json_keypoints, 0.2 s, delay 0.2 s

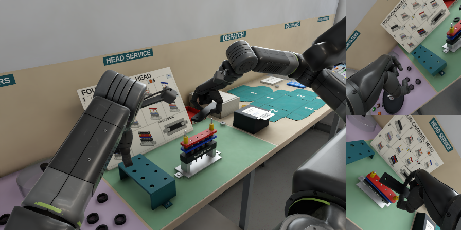R 505 -86 1038, 2 -8 -100, 97 24 0, 15, tips 17 26 107, 18 66 108, 6 45 62, -10 42 56, -22 42 51. L 443 268 1053, 0 0 -100, -99 17 0, 16, tips 17 -25 106, 17 -69 107, 6 -43 74, -10 -41 66, -22 -39 60. Base. Camera -10 476 1390, 70 -57 -43, -64 -77 -4
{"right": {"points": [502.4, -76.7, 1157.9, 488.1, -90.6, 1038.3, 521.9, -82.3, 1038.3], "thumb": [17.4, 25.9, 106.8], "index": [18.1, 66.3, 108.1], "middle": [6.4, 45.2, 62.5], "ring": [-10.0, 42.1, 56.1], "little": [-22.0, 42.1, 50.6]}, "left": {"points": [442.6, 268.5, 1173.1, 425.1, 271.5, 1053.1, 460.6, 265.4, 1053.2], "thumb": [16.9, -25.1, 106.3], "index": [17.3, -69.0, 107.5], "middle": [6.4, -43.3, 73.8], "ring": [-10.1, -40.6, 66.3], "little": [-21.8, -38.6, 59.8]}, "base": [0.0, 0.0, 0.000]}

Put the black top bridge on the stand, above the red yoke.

{"right": {"points": [501.7, -37.5, 1143.7, 492.1, -48.4, 1024.1, 512.1, -48.2, 1024.2], "thumb": [18.2, 34.4, 102.9], "index": [19.4, 56.5, 104.1], "middle": [6.4, 44.4, 63.3], "ring": [-10.5, 41.7, 56.8], "little": [-21.6, 42.1, 50.5]}, "left": {"points": [442.2, 269.0, 1173.2, 424.8, 271.9, 1053.1, 460.4, 265.8, 1053.2], "thumb": [16.8, -25.4, 106.0], "index": [17.3, -69.2, 107.5], "middle": [6.4, -43.3, 73.9], "ring": [-10.1, -40.6, 66.4], "little": [-21.5, -38.6, 59.8]}, "base": [0.1, -0.2, 0.000]}
